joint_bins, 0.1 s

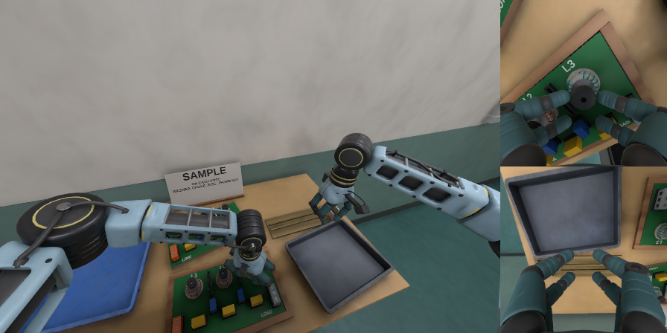R joints 73 72 -64 117 90 -101 -52, 415 -305 176, 0 0 -100, -9 100 0, 24, tips 19 -20 131, 19 20 131, -19 20 131, -19 -21 131. L joints 90 5 -108 99 -93 73 -28, 355 -57 35, 0 0 -100, -53 -85 0, 29, tips 19 23 109, 19 -23 109, -19 -23 109, -19 23 109. Torso joints 651. Base. Camera 140 -18 587, 80 -15 -58, -19 -98 0

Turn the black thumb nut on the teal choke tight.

128 128 128 128 128 128 128 56 128 128 128 128 128 128 128 128 128 128 128 128 128 128 128 128 127 128 134 47 128 128 128 128 128 128 128 128 128 128 128 128 128 128 128 128
